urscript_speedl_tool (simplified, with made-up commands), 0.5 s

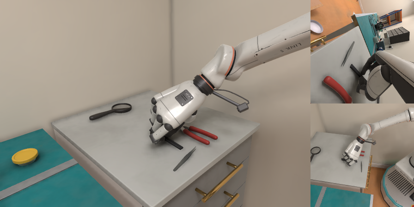R 8 355 604, -36 83 42, -76 1 -65, 1, tips 24 50 154, 26 80 157, 9 64 89, -14 60 80, -31 60 72. Camera 364, -1 37 93, 100 4 0

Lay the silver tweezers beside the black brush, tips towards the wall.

speedl(in_tool([0.000, 0.000, 0.000, 0.00, 0.00, 0.00]), a=5)
rq_move(235)
set_thumb([-0.001, -0.010, -0.001])
set_index([-0.003, 0.018, -0.002])
set_middle([0.000, -0.007, 0.021])
set_ring([0.000, -0.007, 0.019])
set_little([-0.001, -0.003, 0.013])
